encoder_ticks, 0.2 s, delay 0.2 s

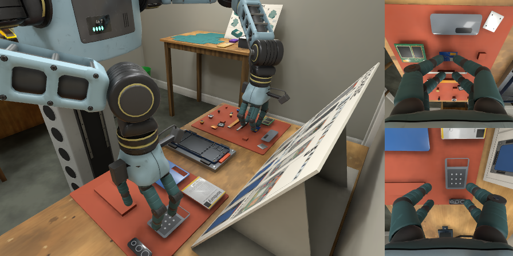R joints 97 65 -118 116 -97 69 -115, 410 -268 63, 0 1 -100, 97 -23 0, 61, tips 19 -39 131, 19 39 131, -19 39 131, -19 -39 131. L joints 95 33 -122 90 -82 64 -49, 475 170 28, -9 2 -100, -20 -98 0, 16, tips 19 15 131, 19 -17 131, -19 -14 131, -19 14 131. Torso joints 683. Base. Camera 625 -497 405, -41 76 -51, 88 47 -2
3149,2787,710,3368,946,2835,737,61,19,-39,131,19,39,131,-19,39,131,-19,-39,131,3125,2424,658,3067,1120,2778,1488,16,19,15,131,19,-17,131,-19,-14,131,-19,14,131,683,0,0,2048

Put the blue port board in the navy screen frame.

3149,2787,710,3368,946,2836,737,62,19,-39,131,19,39,132,-19,39,131,-19,-39,131,3123,2423,658,3064,1120,2778,1487,17,19,16,131,19,-18,131,-19,-8,131,-19,8,131,683,0,0,2048
